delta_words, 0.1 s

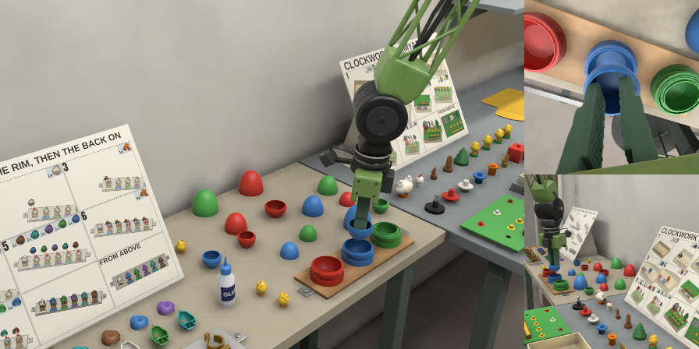R 193 626 972, -5 100 2, 22 0 97, 15. Base. Camera 699, 1 47 88, 100 -1 0

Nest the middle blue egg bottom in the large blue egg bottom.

R down 3 open 2 B500500500
